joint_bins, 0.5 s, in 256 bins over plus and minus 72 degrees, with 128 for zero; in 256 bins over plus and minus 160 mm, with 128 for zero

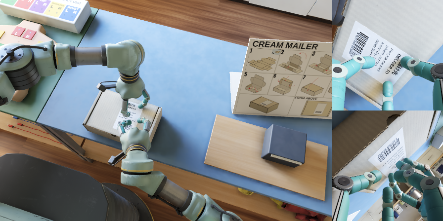R joints 27 41 -61 140 33 -90 76, 424 -97 115, 69 34 -64, 56 29 77, 24, tips 0 -20 146, 17 10 146, -17 10 146. L joints 79 -2 -96 60 128 -104 -27, 493 -56 95, -23 0 -97, 51 85 -12, 46, tips 0 32 146, 27 -16 147, -27 -16 147. Torso joints 347. Base. Camera 166 -278 921, 39 11 -92, 29 -96 1

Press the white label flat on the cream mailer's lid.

147 152 118 118 157 185 68 43 128 128 128 128 128 128 128 128 128 128 128 128 128 128 128 128 97 128 127 128 128 128 128 128 128 128 128 128 128 128
